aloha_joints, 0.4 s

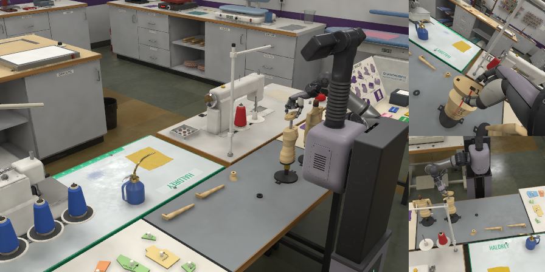R joints 150 113 61 126 94 83 -151, 374 -301 1077, 0 38 -92, 100 -3 -1, 22, tips 13 15 104, 13 61 105, 5 38 53, -9 36 47. Torso joints 779. Base. Camera -482 1240 1795, 60 -68 -43, -75 -66 0
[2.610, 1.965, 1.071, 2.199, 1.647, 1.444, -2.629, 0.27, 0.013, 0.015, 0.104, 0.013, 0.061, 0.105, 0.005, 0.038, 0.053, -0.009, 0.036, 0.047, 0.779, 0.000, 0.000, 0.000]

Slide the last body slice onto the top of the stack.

[2.597, 1.987, 1.058, 2.210, 1.628, 1.429, -2.642, 0.08, 0.015, 0.038, 0.099, 0.016, 0.039, 0.099, 0.005, 0.038, 0.053, -0.009, 0.036, 0.047, 0.779, 0.000, 0.000, 0.000]
